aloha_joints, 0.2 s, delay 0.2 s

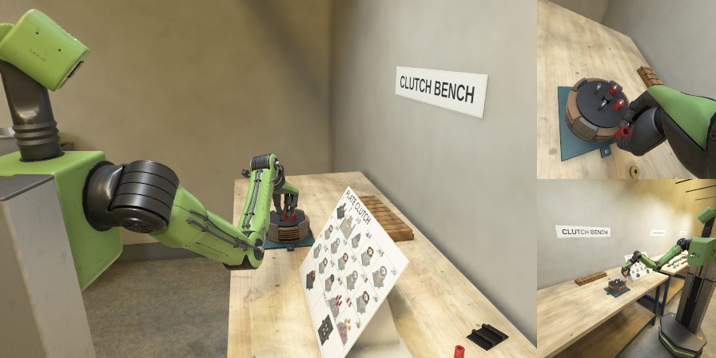R joints 40 17 85 -92 22, 647 -321 130, 0 1 -100, 87 -49 -1, 10, tips 15 35 124, 24 61 125, 6 58 125, -10 43 56. Torso joints 730. Base. Camera -510 -504 646, 93 19 -32, 18 -98 -5
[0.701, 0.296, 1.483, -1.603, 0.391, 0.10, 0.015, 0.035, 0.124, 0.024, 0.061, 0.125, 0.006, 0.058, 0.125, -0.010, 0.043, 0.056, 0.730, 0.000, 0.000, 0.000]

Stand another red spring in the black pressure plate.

[1.011, 0.201, 0.987, -1.396, 0.149, 0.00, 0.016, 0.045, 0.121, 0.023, 0.054, 0.123, 0.006, 0.054, 0.122, -0.010, 0.043, 0.056, 0.730, 0.000, 0.000, -0.001]
